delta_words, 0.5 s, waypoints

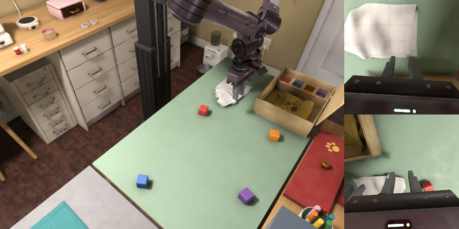R 259 648 740, 8 99 -7, -72 1 -70, 30. L 334 700 889, 5 100 -5, 72 0 70, 30. Base. Camera 759, -1 72 70, 100 1 0

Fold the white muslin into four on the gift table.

R right 6 up 1 near 7 tipnear 1 ccw 3 L right 1 down 3 near 6 ccw 3 B500500500
